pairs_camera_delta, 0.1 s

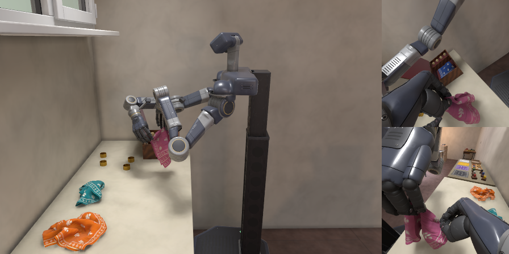R -216 59 1579, 53 81 25, 2 28 -96, 0, tips 17 42 121, 21 53 126, 4 53 126, -14 59 124, -30 59 112. L -131 1 1578, 0 95 30, 3 30 -95, 0, tips 15 -34 123, 21 -47 124, 5 -45 125, -13 -47 122, -28 -50 109. Base. Camera 1542, 0 -96 -29

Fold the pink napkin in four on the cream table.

R: position x=+0 y=+0 z=+0 rotation rx=-0.1 ry=+0.0 rz=+0.0 grip=+61 thumb thumb_x=-2 thumb_y=-34 thumb_z=+4 index index_x=+0 index_y=+33 index_z=+0 middle middle_x=+0 middle_y=+32 middle_z=+0 ring ring_x=+1 ring_y=+22 ring_z=-1 little little_x=+2 little_y=+26 little_z=-2 | L: position x=+0 y=+0 z=+0 rotation rx=-0.1 ry=+0.0 rz=+0.0 grip=+1 thumb thumb_x=+4 thumb_y=-34 thumb_z=-17 index index_x=-3 index_y=+21 index_z=-11 middle middle_x=+0 middle_y=+9 middle_z=-6 ring ring_x=+0 ring_y=+0 ring_z=+0 little little_x=+0 little_y=+0 little_z=+0 | base forward=+0 left=+0 turn_left=+0.0
